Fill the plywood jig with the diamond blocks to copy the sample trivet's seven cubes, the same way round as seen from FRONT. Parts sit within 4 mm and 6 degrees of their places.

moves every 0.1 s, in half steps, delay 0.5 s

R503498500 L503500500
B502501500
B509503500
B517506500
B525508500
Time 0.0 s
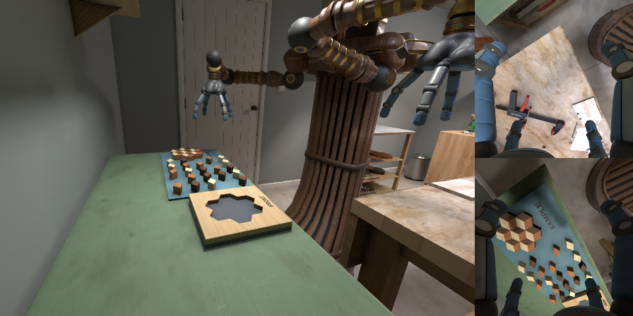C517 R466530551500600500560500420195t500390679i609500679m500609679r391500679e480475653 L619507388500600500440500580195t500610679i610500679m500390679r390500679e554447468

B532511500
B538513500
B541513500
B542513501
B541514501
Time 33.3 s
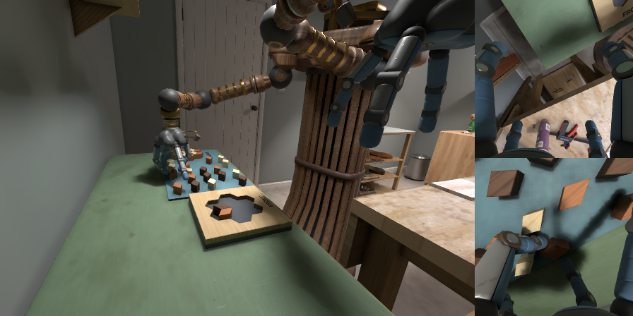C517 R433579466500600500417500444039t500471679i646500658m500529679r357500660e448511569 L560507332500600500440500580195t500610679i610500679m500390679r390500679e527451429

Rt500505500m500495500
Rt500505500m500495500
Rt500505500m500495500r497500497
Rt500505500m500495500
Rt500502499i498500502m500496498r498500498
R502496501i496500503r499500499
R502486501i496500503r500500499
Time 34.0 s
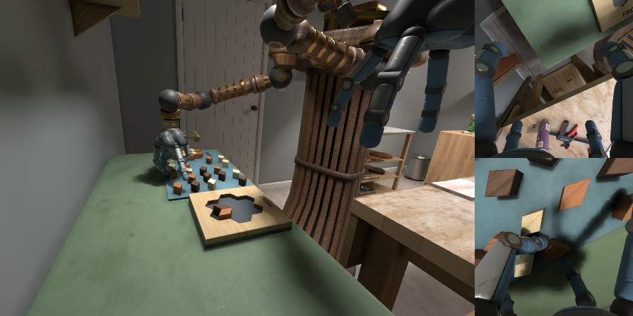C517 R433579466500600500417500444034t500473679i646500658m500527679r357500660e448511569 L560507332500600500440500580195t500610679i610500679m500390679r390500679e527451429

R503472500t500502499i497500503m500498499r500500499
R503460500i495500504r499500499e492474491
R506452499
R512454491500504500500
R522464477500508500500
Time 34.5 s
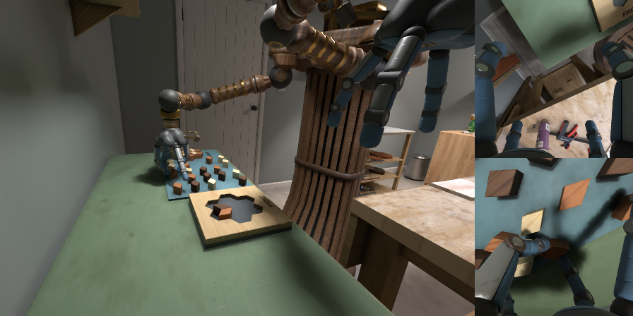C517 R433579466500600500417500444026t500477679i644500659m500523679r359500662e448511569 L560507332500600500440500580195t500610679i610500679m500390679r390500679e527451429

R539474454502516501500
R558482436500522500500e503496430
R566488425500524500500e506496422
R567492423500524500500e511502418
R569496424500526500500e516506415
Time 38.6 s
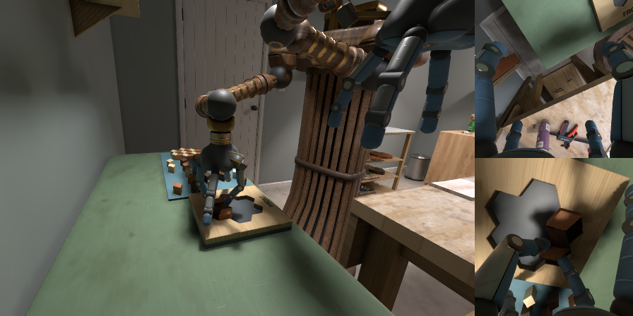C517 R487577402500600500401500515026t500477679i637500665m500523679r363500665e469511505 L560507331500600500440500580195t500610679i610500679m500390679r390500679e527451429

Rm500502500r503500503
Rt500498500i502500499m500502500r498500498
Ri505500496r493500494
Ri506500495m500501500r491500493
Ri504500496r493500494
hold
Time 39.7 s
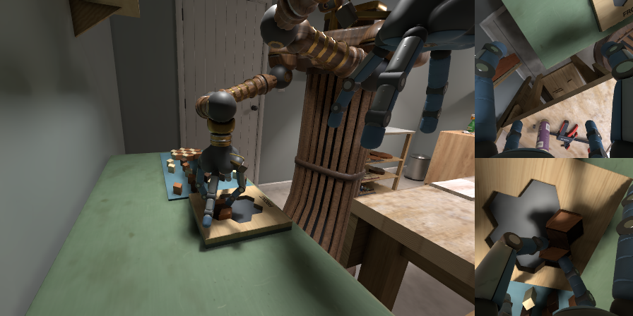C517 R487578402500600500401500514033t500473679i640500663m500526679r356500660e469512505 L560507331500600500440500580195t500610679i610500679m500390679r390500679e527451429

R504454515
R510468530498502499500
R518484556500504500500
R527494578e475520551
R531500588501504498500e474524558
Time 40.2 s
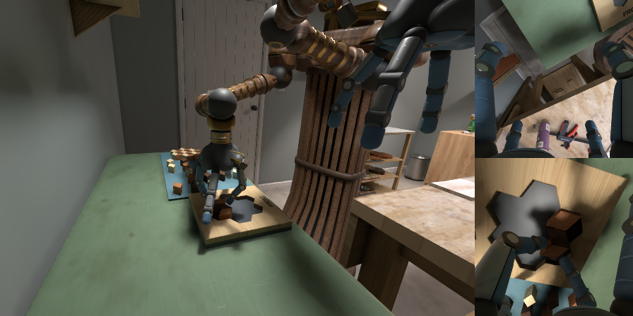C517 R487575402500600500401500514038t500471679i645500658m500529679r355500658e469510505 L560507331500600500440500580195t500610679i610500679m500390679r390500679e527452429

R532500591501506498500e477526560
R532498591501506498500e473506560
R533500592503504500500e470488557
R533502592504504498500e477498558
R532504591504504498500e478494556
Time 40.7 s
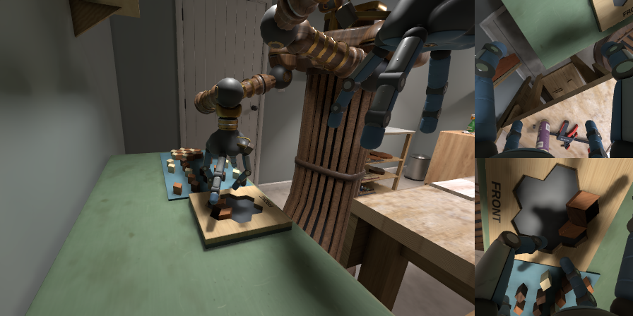C517 R492569416499600499401500517039t500471679i646500658m500529679r354500658e463511514 L560507331500600500440500580195t500610679i610500679m500390679r390500679e527452429

R529508584503504500500e476480552
R526514572503504500500e484494545
R519516552502504497500e493506532
R512514531e499512522
R505508516
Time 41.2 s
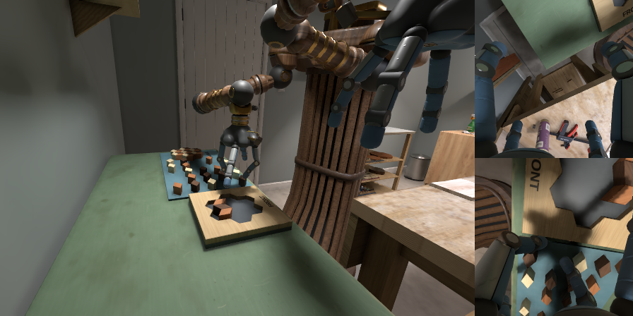C517 R501569441500600499402500522039t500471679i646500658m500529679r354500658e455513532 L560507331500600500440500580195t500610679i610500679m500390679r390500679e527451429

hold
hold
hold
hold
R500506500502504501500
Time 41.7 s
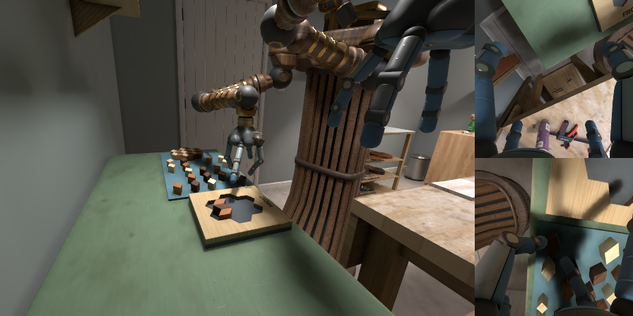C517 R506573456500600499403500525039t500471679i646500658m500529679r354500658e452512544 L560507332500600500440500580195t500610679i610500679m500390679r390500679e527452429

R500516500502506501500
R502522501
R502522501
R500516500
R502508501
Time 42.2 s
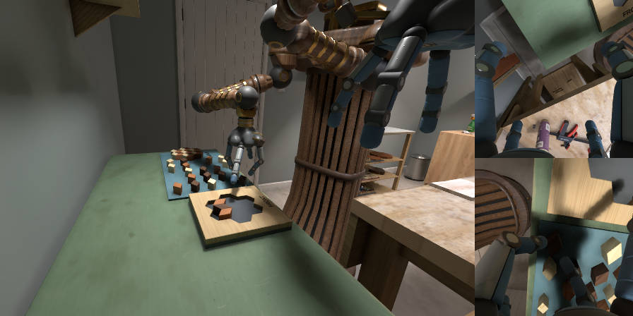C517 R506573456500600500403500525039t500471679i646500658m500529679r354500658e452513544 L560507332500600500440500580195t500610679i610500679m500390679r390500679e527451429

hold
hold
hold
Rt500505500m500495500
hold
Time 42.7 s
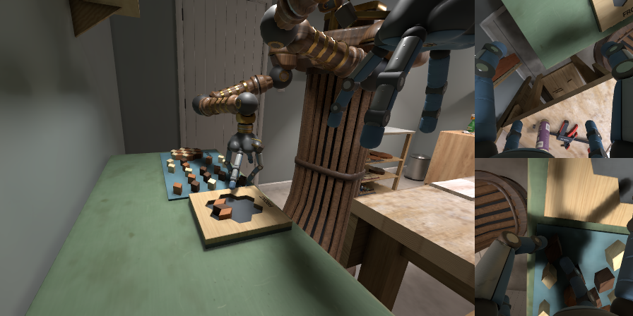C517 R506579455500600501404500527039t500471679i646500658m500529679r354500658e453516544 L560507332500600500440500580195t500610679i610500679m500390679r390500679e527451429

Rt500505500m500495500
Rt500505500m500494500
Rt500501499m500498499
Rt500504498i498500502m500493497r502500502
Rt500509495i492500506m500487492r506500505
Rt500512494m500483491r508500506
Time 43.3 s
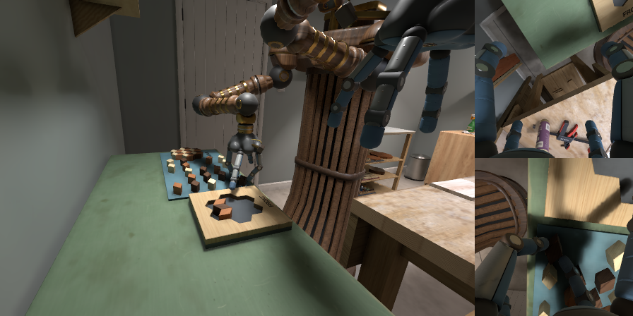C517 R506579456500600501404500527031t500475679i646500658m500525679r354500658e453516544 L560507332500600500440500580195t500610679i610500679m500390679r390500679e527451429

R502492501i492500506r508500506
R502480501i492500506r508500506
R502466501i492500505r508500505
R502456501i492500505r508500505e492476494
R498454499500498500500i492500505m500485492r508500505e492472491
R496460492500494500500i492500505r508500505e494476488
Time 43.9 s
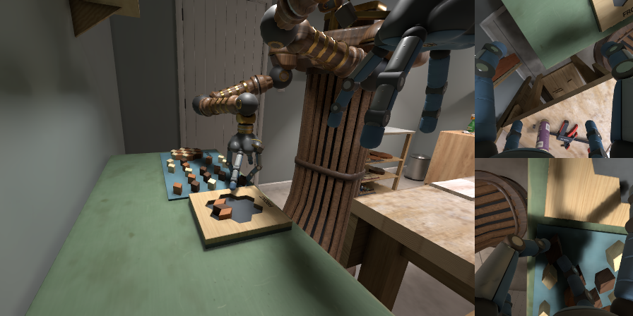C517 R506579456500600501404500527024t500478678i639500663m500521678r359500662e453516544 L560507332500600500440500580195t500610679i610500679m500390679r390500679e527451429

R491470478500486500500i492500504r508500504
R484478465500474500500i491500504r508500504
R481484456500466500500i493500504r507500504
R480492453500464500500
R477496453499464502500e504480471
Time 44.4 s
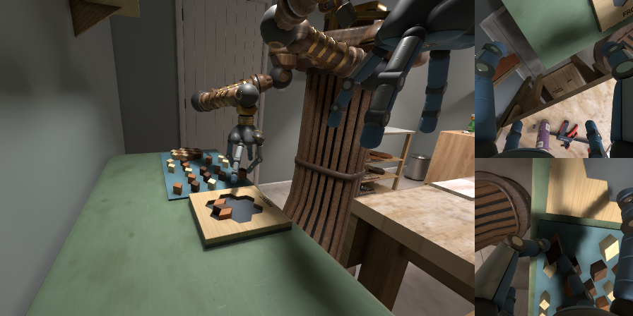C517 R506570455500600500404500526024t500478678i628500670m500521678r371500670e451511543 L560507332500600500440500580195t500610679i610500679m500390679r390500679e527452429

R477498453497466500500e504478471
R479498452498466499500
R477498453499464502500
R479498452499464502500
R479498452497464500500
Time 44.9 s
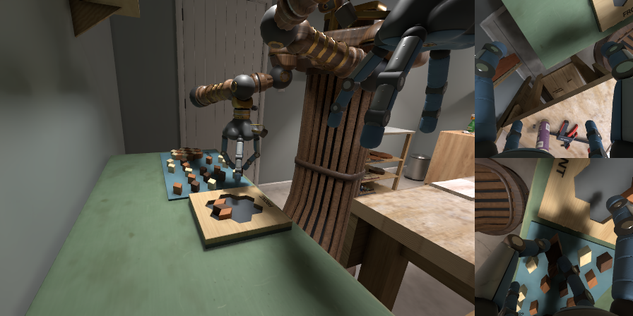C517 R501564445500600501400500501024t500478678i617500677m500521678r382500676e452505535 L560507332500600500440500580195t500610679i610500679m500390679r390500679e527452429

R479498452497464500500
R477498453499464502500e512482467
R479498454499464502500e514482465
R479496454497466500500e514488468
R480502457497468500500e516492465
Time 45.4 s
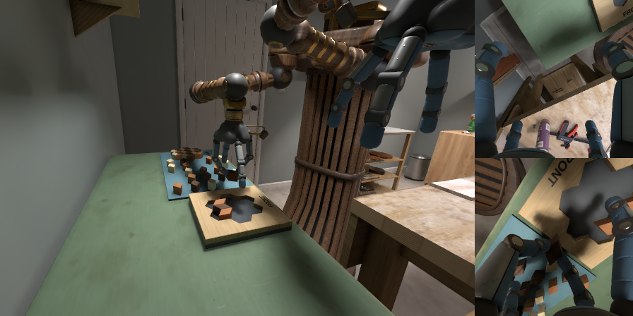C517 R495564431500600501406500467024t500478678i616500677m500521678r383500677e454500526 L560507332500600500440500580195t500610679i610500679m500390679r390500679e527452429

R481508458499470502500
R484512468499476502500
R492512481497484500500
R496510492497492500500
hold
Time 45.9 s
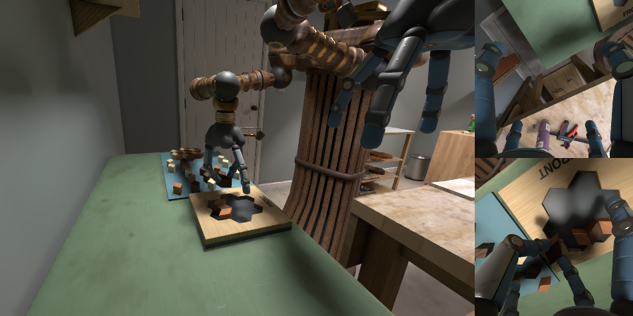C517 R488564417500600500423500436024t500478678i616500677m500521678r383500677e457496517 L560507331500600500440500580195t500610679i610500679m500390679r390500679e527452429

R500500503499500502500
hold
R500498503
R500500503
R500504503503502500500
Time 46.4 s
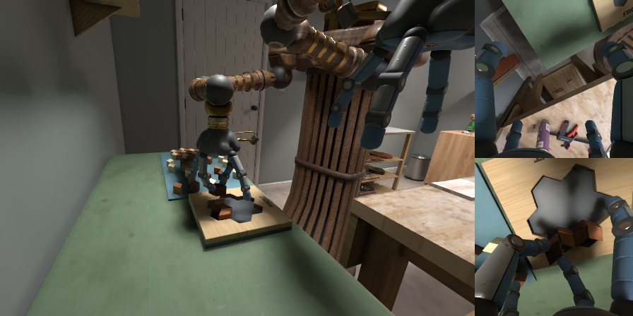C517 R485568409500600500437500422024t500478678i616500677m500521678r383500677e461496511 L560507331500600500440500580195t500610679i610500679m500390679r390500679e527452429

R500508503
R502510504501500498500
R502510504
R500510503
R502510501
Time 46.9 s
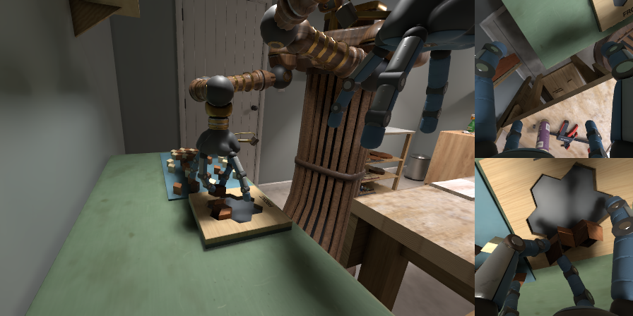C517 R484568409500600500437500422024t500478678i616500677m500521678r383500677e461496511 L560507331500600500440500580195t500610679i610500679m500390679r390500679e527451429

R503508500
R502508501
R500508503
R500508503t500512494m500486493r501500500
R500506503
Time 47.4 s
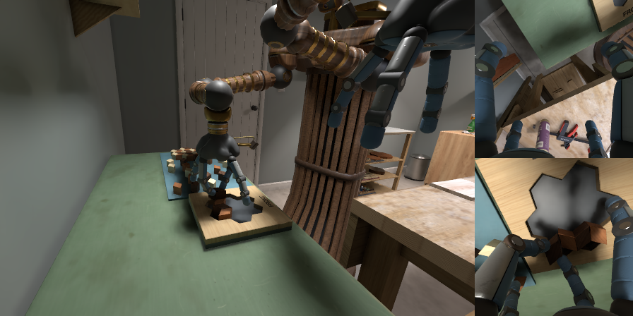C517 R485571409501600501437501422024t500478678i616500677m500521678r383500677e461498510 L560507331500600500440500580195t500610679i610500679m500390679r390500679e527452429

R500506503
R500506503
R499508502
R498510503
R499508504e503500492
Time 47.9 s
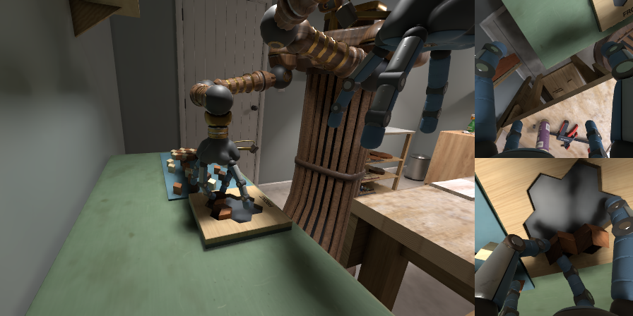C517 R485574409501600501437501422023t500479678i616500677m500522678r384500677e462499510 L560507331500600500440500580195t500610679i610500679m500390679r390500679e527451429

R500506503
R502504501t500506497m500491496
Rt500501500m500499500
R500500503t500499500m500501500
Rt500499500m500502500
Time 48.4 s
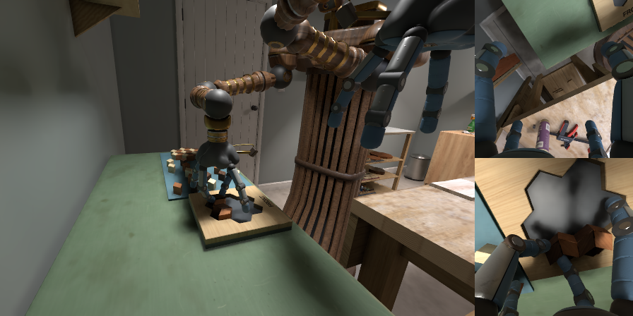C517 R484577409501600501437501422023t500479678i616500677m500522678r384500677e462501510 L560507331500600500440500580195t500610679i610500679m500390679r390500679e527451429

Rt500498499m500502499
hold
Rm500501500
Rt500499500i505500497r494500497
Rt500499501i517500491m500501501r482500491
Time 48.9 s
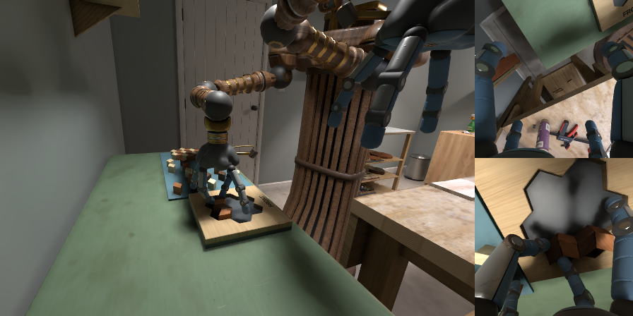C517 R485578409500600501437501422027t500477679i616500677m500523679r384500677e462500510 L560507331500600500440500580195t500610679i610500679m500390679r390500679e527451429

Rt500498501i517500490m500501501r480500488
Ri516500490r481500488
Ri514500490m500501500r486500490
Ri512500491r491500493
R500488503t500497500i508500493m500503500r496500496
R500464503r497500497
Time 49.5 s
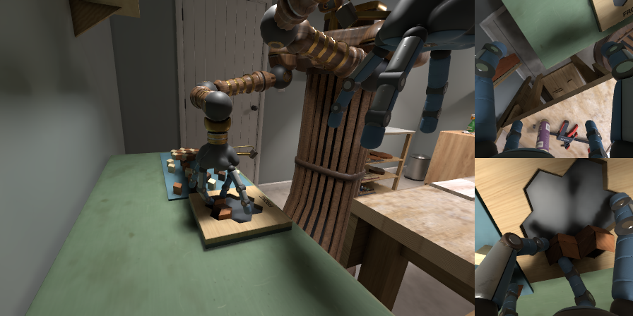C517 R484578409501600501437501422031t500475678i626500672m500526679r373500671e462501510 L560507331500600500440500580195t500610679i610500679m500390679r390500679e527451429

R500452507i502500498r496500496
R498460519i505500496r497500497
R497474540500496500500e480488530
R495488566500492500500i502500498e471498553
R491496586500492500500r497500497e466506569
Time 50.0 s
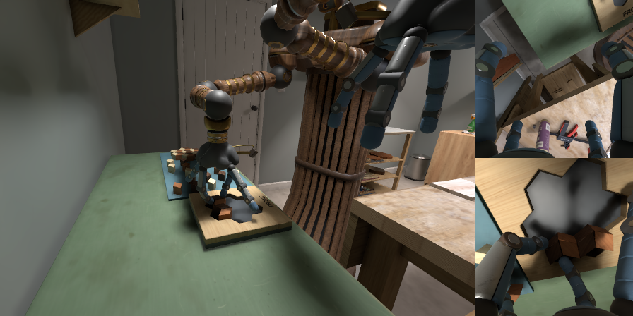C517 R484576409501600501437501422036t500472679i644500660m500528679r358500661e462500510 L560507331500600500440500580195t500610679i610500679m500390679r390500679e527451429

R492500594501492498500r497500497e468508573
R492498594501492498500r497500497e471508576
R492500594501492498500r494500495e474508578
R492500594501490498500e477508580
R492500594503490500500r493500493e481506583
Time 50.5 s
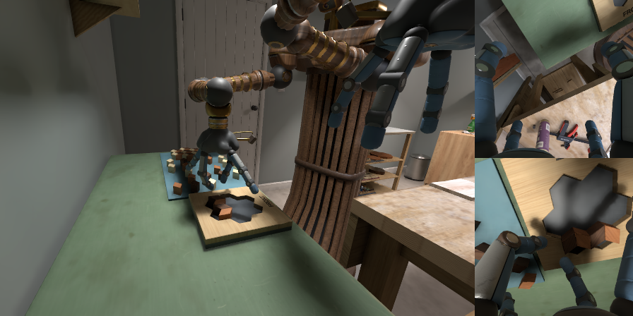C517 R483569419500600501440500420039t500471679i646500657m500529679r359500662e457497518 L560507331500600500440500580195t500610679i610500679m500390679r390500679e527451429

R492500594503492500500r497500497e485504581
R493500592501492498500r498500498e488502583
R493500592501492498500
R491502593502492501500r496500496
R491506588502490501500
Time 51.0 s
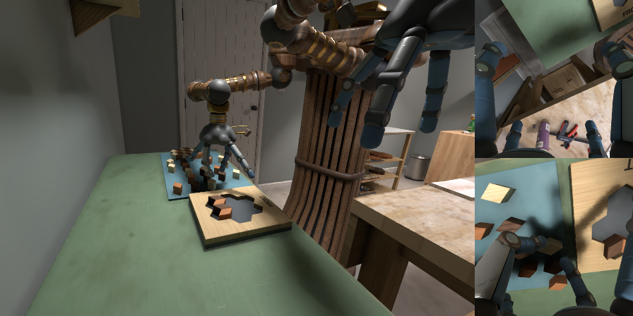C517 R481569445500600500447500415039t500471679i646500658m500529679r356500659e448498542 L560507332500600500440500580195t500610679i610500679m500390679r390500679e527452429

R495510581501492498500
R497514565501494498500r497500497e505502564
R498516543
R498510523503498500500
R501504508r497500497
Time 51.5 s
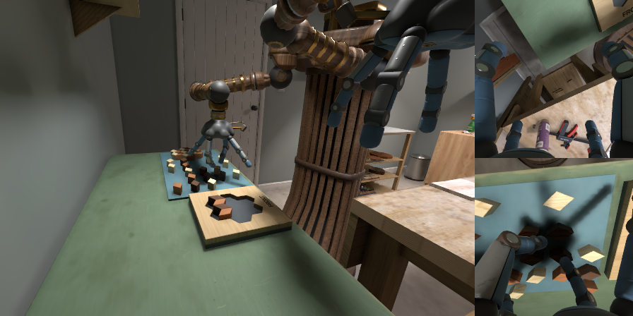C517 R478569471499600499454499411039t500471679i646500658m500529679r357500660e445499567 L560507332500600500440500580195t500610679i610500679m500390679r390500679e527452429

hold
hold
Rr497500497
hold
Rr497500497
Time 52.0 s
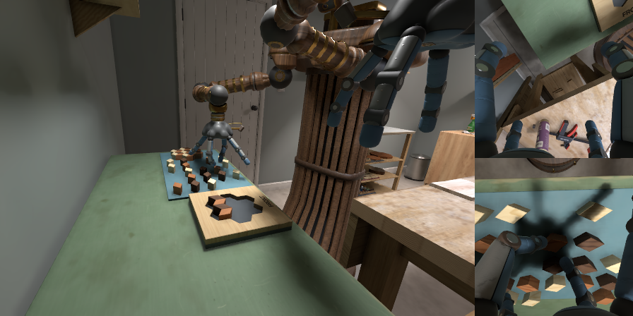C517 R477573484500600500459500409039t500471679i646500658m500529679r358500661e446500583 L560507332500600500440500580195t500610679i610500679m500390679r390500679e527452429

R503500500r497500497
Rr497500497
R503498500r494500494
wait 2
R503508500
R502518501
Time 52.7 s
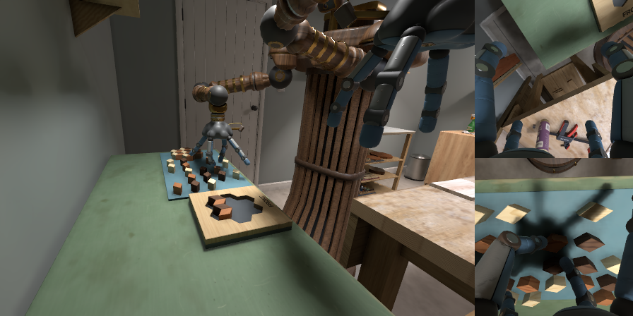C517 R477573484500600500459500409039t500471679i646500658m500529679r361500663e446500583 L560507332500600500440500580195t500610679i610500679m500390679r390500679e527452429

R502522501
R500522500
R502516501
R502508501
R503502500
hold
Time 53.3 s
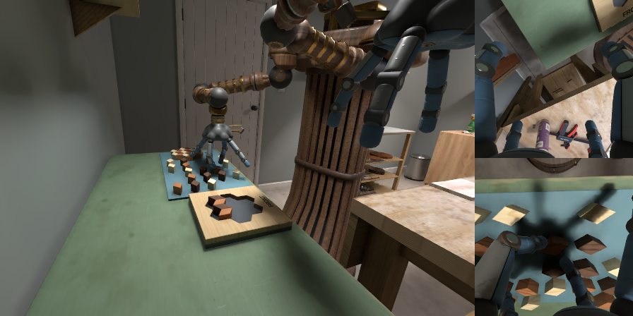C517 R477576484500600500459500409039t500471679i646500658m500529679r360500663e447501583 L560507332500600500440500580195t500610679i610500679m500390679r390500679e527452429

hold
hold
Rt500505500m500494500
hold
Rt500505500m500494500
Rt500505500m500494499
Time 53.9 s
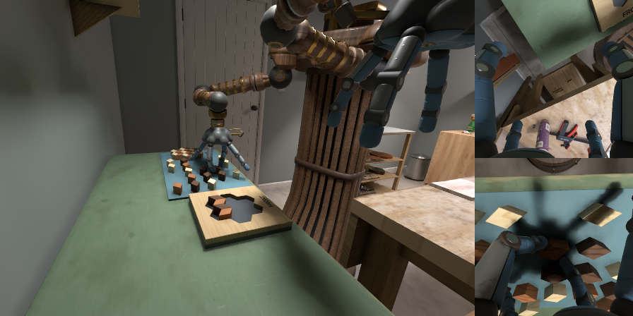C517 R477579483500600500459500409039t500471679i646500658m500529679r360500663e447504583 L560507332500600500440500580195t500610679i610500679m500390679r390500679e527452429

Rt500505500
Rt500501499i498500502m500496498r495500496
R502492501i495500504r497500497
R502480501i495500504r498500499
R502466501t500502499i496500503m500498499
R503456500i496500503r499500499
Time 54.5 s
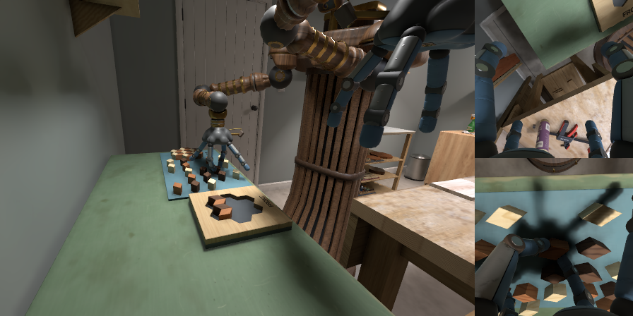C517 R477579483500600500459500409026t500477679i646500658m500523679r360500663e447504583 L560507332500600500440500580195t500610679i610500679m500390679r390500679e527452429

R505454494500502500500r502500501e492474487
R509460482500506500500r504500503e492478474
R516470459500516500500e493488450
R523480432500526500500
R526486415500532500500
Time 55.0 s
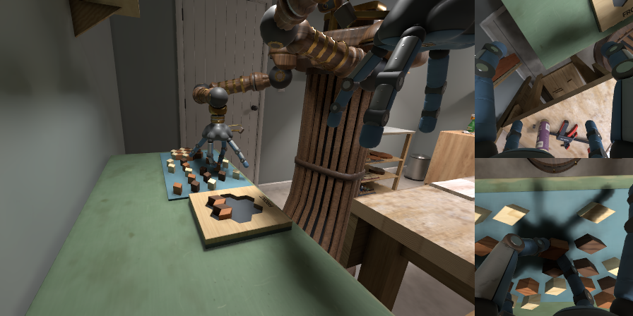C517 R477574484500600500459500409026t500476679i640500662m500522679r359500662e447502583 L560507332500600500440500580195t500610679i610500679m500390679r390500679e527452429

R531490408500534500500
R532494407500534500500e508506399
R533498410499534502500e513504402
R531498408499536502500e518506406
R531498408497536500500e523506405
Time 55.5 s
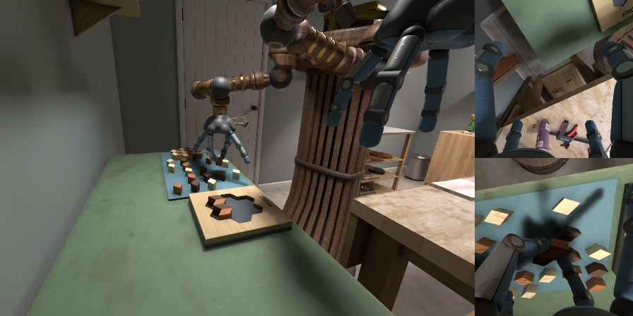C517 R481565472500600500445500417026t500476679i638500664m500522679r362500664e445497572 L560507332500600500440500580195t500610679i610500679m500390679r390500679e527452429

R530498410497534500500e527504410
R530498410499534502500e531504411
R528498409499534502500e536502412
R530498410496534502500e539500414
R530498410496536502500e543502420
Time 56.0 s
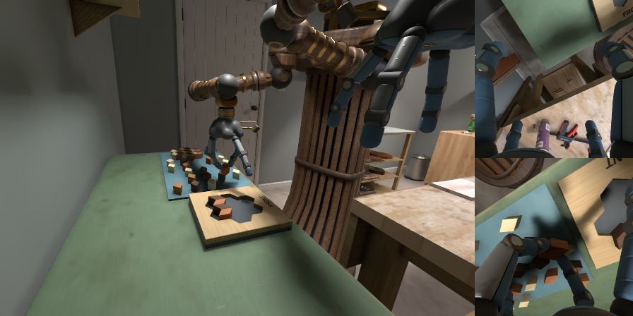C517 R489564446501600501420501440026t500476679i638500664m500522679r363500664e448499543 L560507332500600500440500580195t500610679i610500679m500390679r390500679e526452429

R528498409497536500500e548500419
R528498409497534500500e553498419
R527498410496534502500e555496423
R526502415496532502500e557494427
R523506422496530502500e557496433
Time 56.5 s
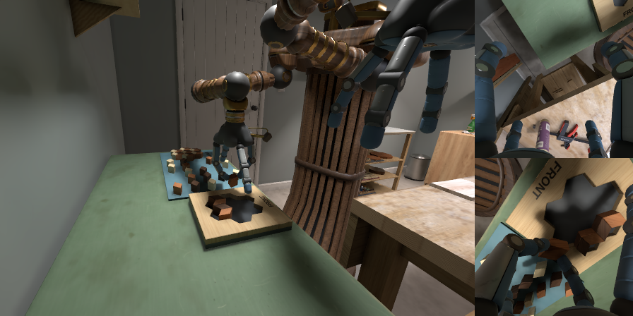C517 R497564420500600501404501471026t500476679i638500664m500522679r363500665e457499518 L560507331500600500440500580195t500610679i610500679m500390679r390500679e527452429

R517512440496524502500e548500449
R510514463496516502500
R504510481496508502500
hold
hold
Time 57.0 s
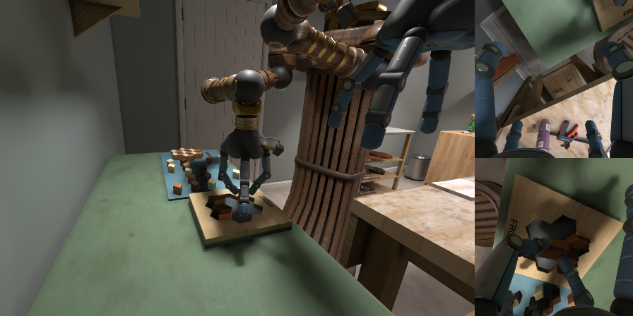C517 R505565394501600501400501504026t500476679i638500664m500522679r363500665e473497495 L560507331500600500440500580195t500610679i610500679m500390679r390500679e527452429

hold
hold
hold
hold
R499498504
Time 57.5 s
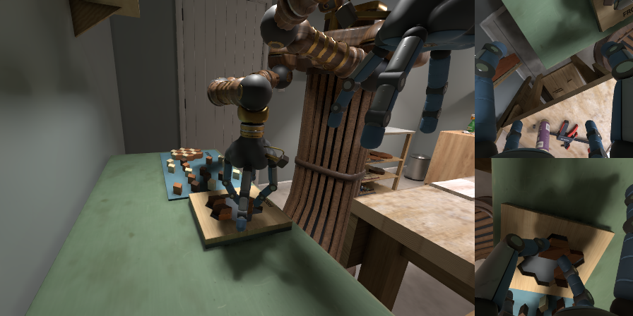C517 R508568386500600500401500515026t500476679i638500664m500522679r363500665e481498487 L560507331500600500440500580195t500610679i610500679m500390679r390500679e526452429

hold
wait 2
R498502506
R497508508
R497516508
R498520506
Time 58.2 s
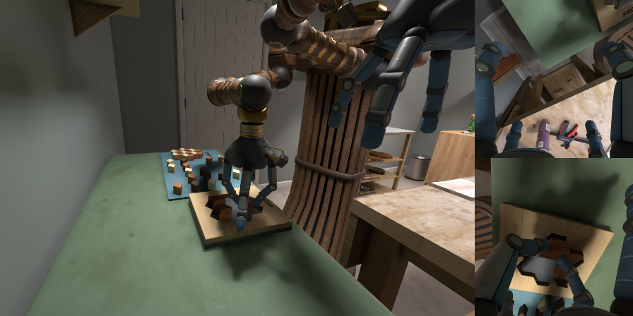C517 R507568386500600500401500514026t500476679i638500664m500522679r363500665e480498487 L560507331500600500440500580195t500610679i610500679m500390679r390500679e527452429

R499522504
R500524503
R503522500
R504518498
R503512500
R500508503i499500501m500499499r501500500
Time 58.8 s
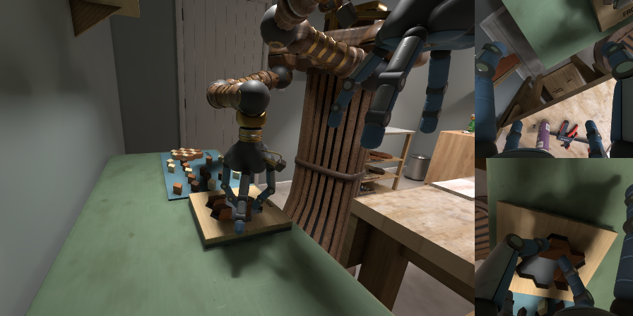C517 R507571387500600500401500514026t500476679i638500664m500522679r363500665e480500488 L560507331500600500440500580195t500610679i610500679m500390679r390500679e527452429

Rt500501500i499500500m500499500r501500500
Rt500499500i500500499m500501500r499500500
Rt500498500i501500499m500501500
Rt500497500m500502500
Rt500497500m500503500
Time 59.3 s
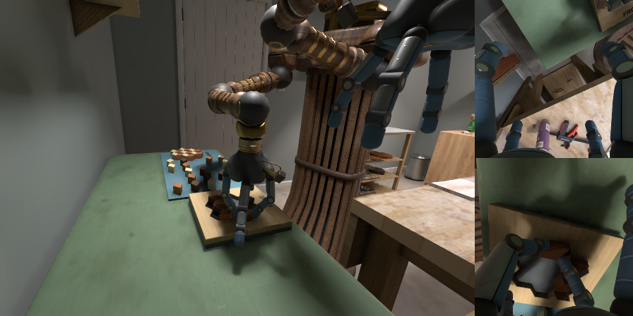C517 R507577386500600500401500514026t500476679i638500664m500522679r363500665e481503488 L560507331500600500440500580195t500610679i610500679m500390679r390500679e527452429

Rt500499500i502500499m500503500r497500497
Ri505500496r495500496
Ri506500496
Ri505500496r497500497
Rr495500496
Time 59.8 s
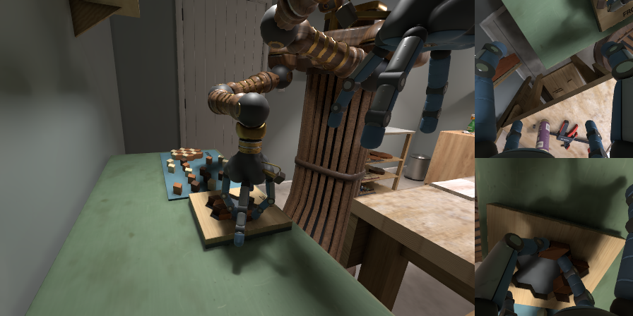C517 R507578386500600500401500514031t500474679i638500664m500524679r362500664e481503488 L560507331500600500440500580195t500610679i610500679m500390679r390500679e527452429

Rr495500496
Rr497500497
R500494503t500497500m500503500r496500497
R500474503i501500499
R501456506e495476496
R496456515e486474505
